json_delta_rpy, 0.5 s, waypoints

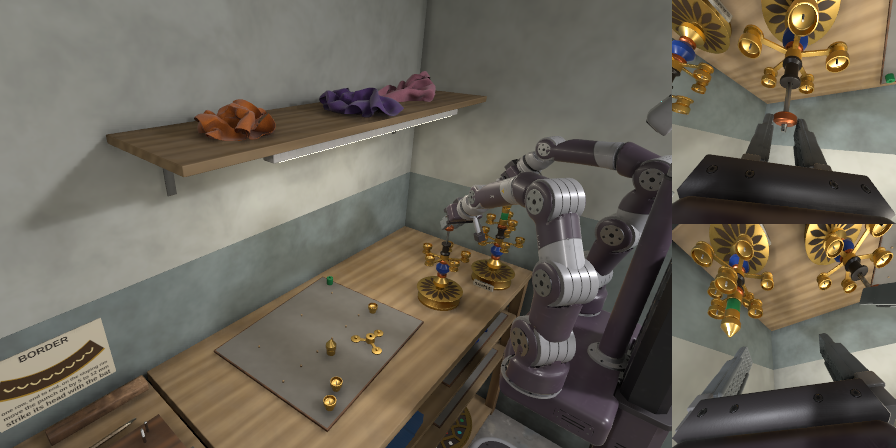R 372 -271 378, 59 -15 -79, 25 97 0, 94. L 447 -109 291, 57 -43 -70, 61 79 1, 31. Base. Camera -61 1011 843, 60 -67 -43, -74 -67 2

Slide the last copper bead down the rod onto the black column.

{"right": {"position": {"x": -0.2, "y": 0.0, "z": 0.1}}, "left": {"position": {"x": -0.9, "y": 0.0, "z": -45.4}, "grip": 0.00}}
